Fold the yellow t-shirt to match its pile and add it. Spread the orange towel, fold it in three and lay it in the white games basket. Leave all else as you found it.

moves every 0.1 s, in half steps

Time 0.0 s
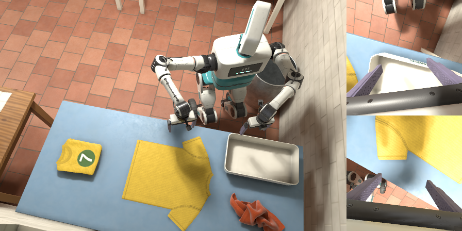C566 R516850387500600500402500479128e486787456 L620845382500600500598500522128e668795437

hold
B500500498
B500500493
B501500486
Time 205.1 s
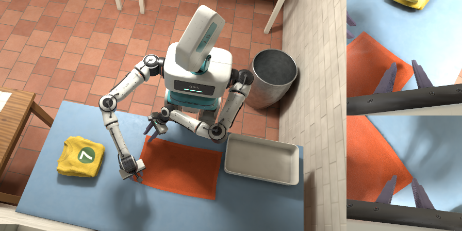C566 R453866319504600494412501453044e424779390 L465865378452583471450500586044e559791358

hold
R500502500 L500502500
R500508498 L500508502
R500516498 L500516502
R500522500 L502522502
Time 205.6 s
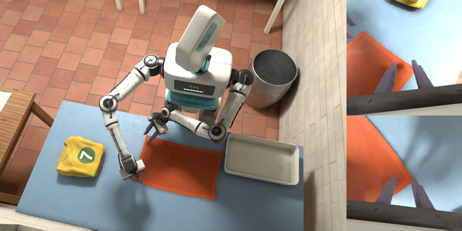C566 R453868319504600494412501453044e424780390 L465866378452583471449500586044e559793359

R502526498500500502500 L502528502
R502530498 L502530502
R502530498 L502528502502502502500
R500524500 L502526502
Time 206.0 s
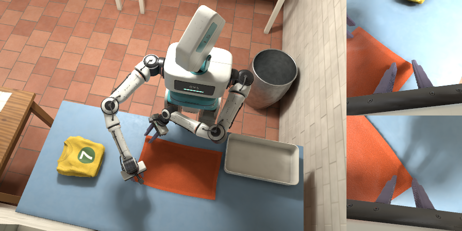C566 R454875319503600494412500453044e425783389 L465873378451583472450500587044e560796359

R502516500 L500518500500500500500
R502510500 L500510502
R500504498
hold
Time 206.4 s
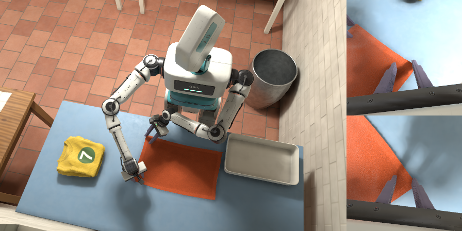C566 R454877318503600494412500453044e426785389 L465876379451583472450500587044e560798360

R500500500
hold
hold
R500504500 L498502498
R500506500
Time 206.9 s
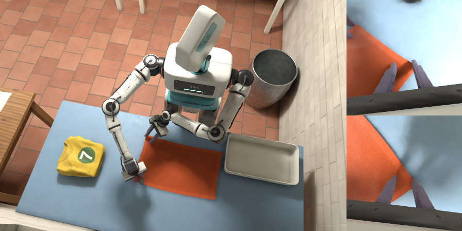C566 R454878318503600494412500453044e426785389 L465876378451583472450500587044e560798360

R500508500 L498502500
R500508498 L498504500
R500508498 L498504498
R500508500 L498504498
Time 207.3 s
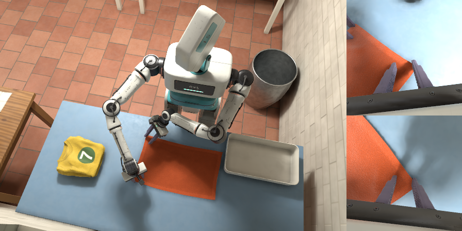C566 R454879318503600494412500453044e427786388 L465877378451583472450500587044e559799360

R500508500 L498506498
R500510500 L496506500
L496506498
L496506498
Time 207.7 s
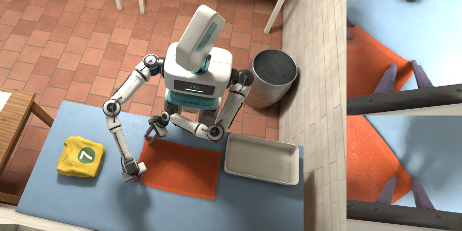C566 R454879318503600494412500453044e427786388 L464878378451583472450500587044e559799361

R500508500 L496506498
R500508500500500500495 L496506498500500500495
R502508502 L498506496
R506508503500500500490 L501508492500500500490
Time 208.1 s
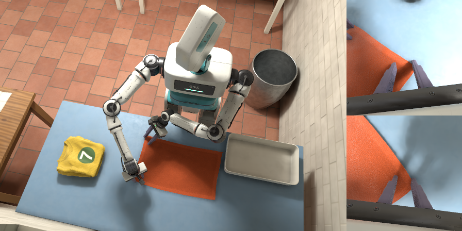C566 R454879318503600494412500453034e427786388 L463878378451582472450500587044e559800361

R506508503 L503506490
R506508505500500500495 L505506490500500498490
R506508505 L505508492500500498494
R506510505500500500494 L505508490500498498490
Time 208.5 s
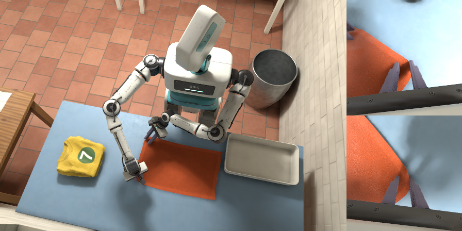C566 R455879319503600494412500453023e427786388 L464878376451582472450500587025e559800360

R508510505 L505508490
R506510505500500500495 L505508490500500498493
R507510507 L507508491
R506508505502500498495 L507508491500498498495
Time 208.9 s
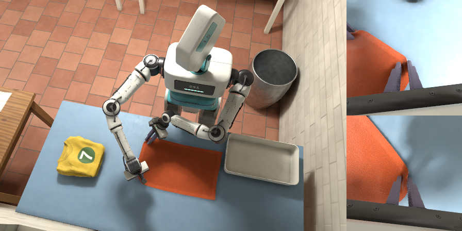C566 R457879319503600493412499453013e426786388 L464878375451582472450500587013e560799360

R506508505502500498500 L505508490
R506510505500500500493 L505510490500500498493
R507510507500500500494 L507508491500500498493
R506510505 L507508491
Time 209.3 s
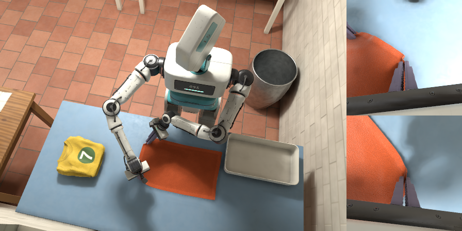C566 R457879320503600493412499453006e426786388 L465878374451582472450500587005e561799359

R506508505 L505510490
R507508507 L505510490
R506510505
hold
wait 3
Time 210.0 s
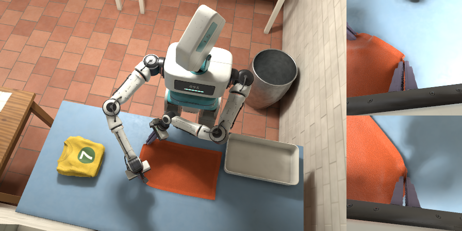C566 R458879320503600493412499453006e426786388 L465878374451582472451500587005e562799359

hold
L503512492
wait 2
R502500502 L505502492500498498500
R504492502502500498500 L507492493500496496500
R506482499502502498500 L509482495500496498500
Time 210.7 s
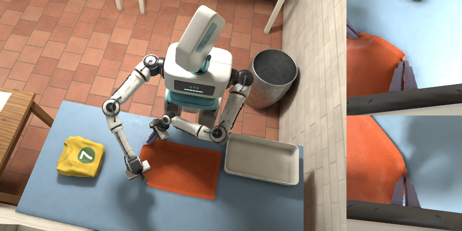C566 R459879321503600494412500453006e426785388 L466877373452583472449500586005e562798359

R508474497500506498500 L510472499502494500500
R512472497500514498500 L514470497508488503500
R514472497500522498500 L516470495511482507500
R518472496500524498500 L521468494513478507500
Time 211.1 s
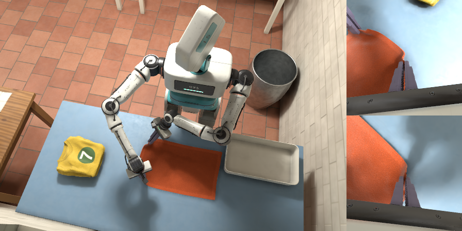C566 R462872320504600494407501464006e426783388 L469870372452583472441493580004e565797357

R520472496500524500500 L524470496513478507500
R523472494500524500500 L527470494515480507500
R525472494500526498500 L529472493518480506500
R527474494498526498500e509480493 L531474493520480506500e537490487
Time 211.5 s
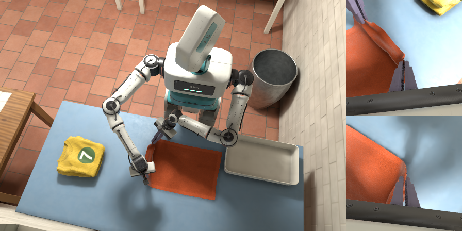C566 R467866319504600493402502483006e428780387 L476864371452584475429480568004e573797354

R529476493498524498500 L533476493520480506500e543494488
R531478493498524498490 L535478491518480506500e545500490
R531482493498526500500 L539482494518480504500
R533484493498524500500 L539484494518478504500
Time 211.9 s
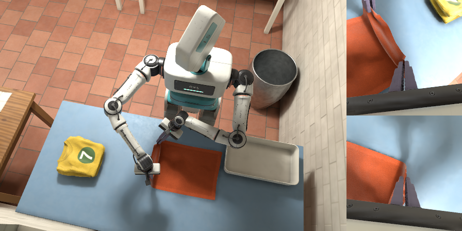C566 R474861317502600491400503501006e431777385 L484859369452585480421468553004e583796352

R535486493498524498500 L539486492518478504500
R535488491496524498500 L541490492518480504500
R535492491496526500500 L543492492518480504500
R535494491498526500500 L543496492518478502500
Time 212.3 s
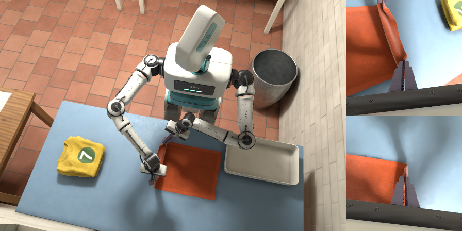C566 R481859316501599488402504520005e435775382 L493856368453586484415460534004e594798352

R537498491498526498500 L541500490518478502500
R535502491498526498500 L541504492518480502500
R533504493496524500500 L541508492518480502500e546502506
R533508493496524500500 L539510492518478500500
